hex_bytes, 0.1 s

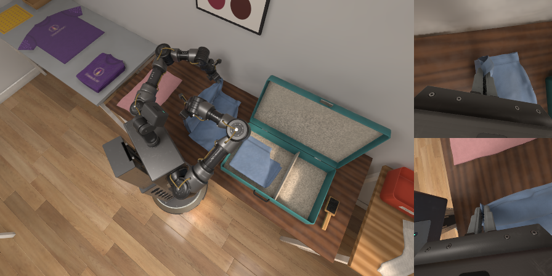R -175 1018 607, -41 87 29, 59 1 81, 7. L 50 1099 921, 36 92 13, 53 -8 -85, 4. Base. Camera 1261, -3 92 40, 100 3 0

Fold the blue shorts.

8127FD8068098077F9F377EE7D67FB8038007F8F3A7FC8007F8
